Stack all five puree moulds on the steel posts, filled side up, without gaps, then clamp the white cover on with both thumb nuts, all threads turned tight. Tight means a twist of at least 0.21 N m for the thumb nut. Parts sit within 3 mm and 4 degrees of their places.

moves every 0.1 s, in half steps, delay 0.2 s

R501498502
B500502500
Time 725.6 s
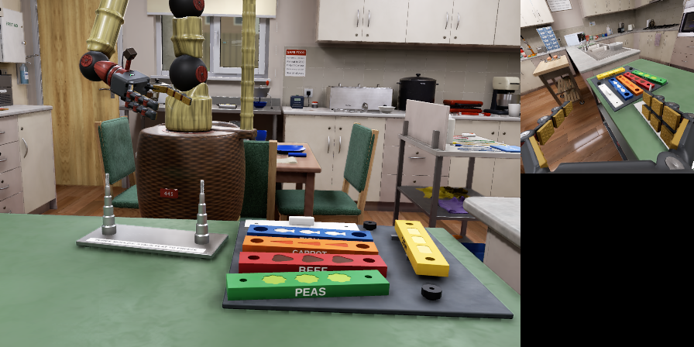C511 R447519554585535461455512412132e416402620

B500507500
R501496502 B499515500
B498524500
B498531500
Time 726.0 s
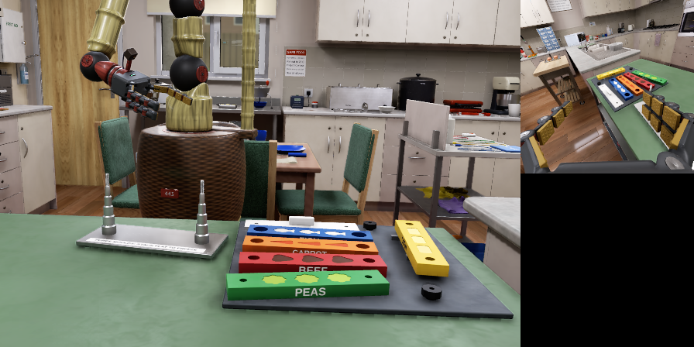C511 R448519554585535462455513412132e417402620

B498538500
B498545500
B497551499
B497556499
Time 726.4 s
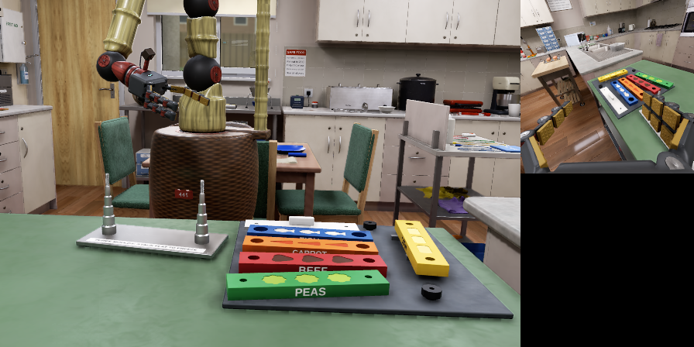C511 R461519551585535462455513412132e429402618

B496561499
B496565500
B496567500
B496569500
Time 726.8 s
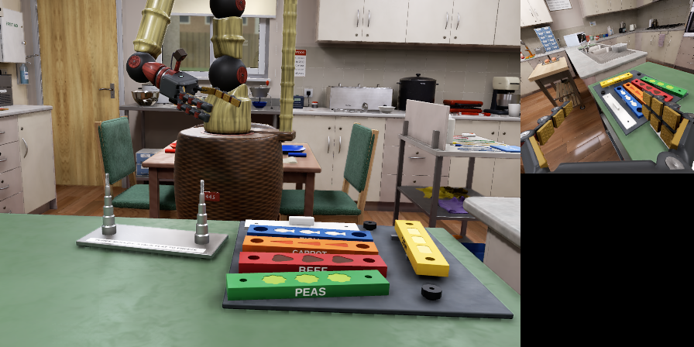C511 R483519547585535461455513412132e450402614

B496570500
B496570499
B496569499
B496567499
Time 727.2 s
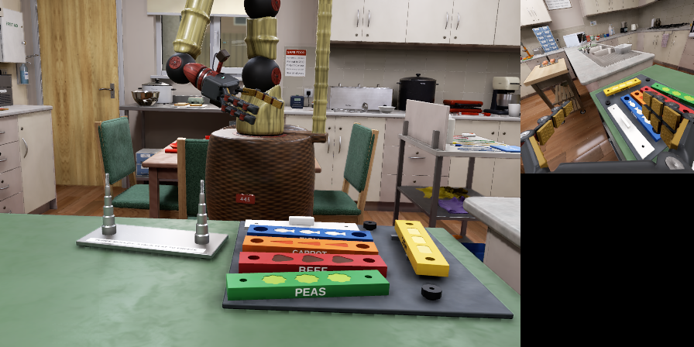C511 R511519542585535461455513412132e477402609

B496564500
B497560500
B497555500
B497549500
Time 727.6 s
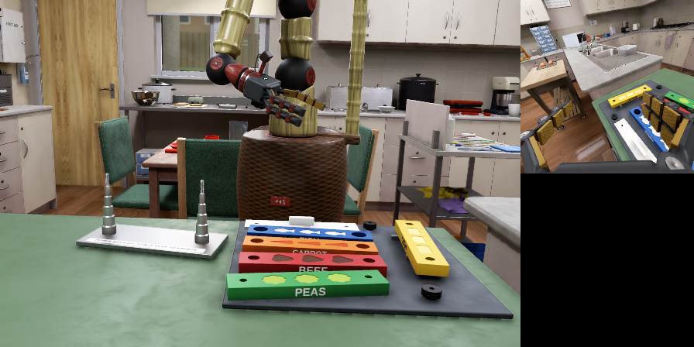C511 R540519536585535461455512412132e510402603

B497543500
B498537500
B499530500
B499522500
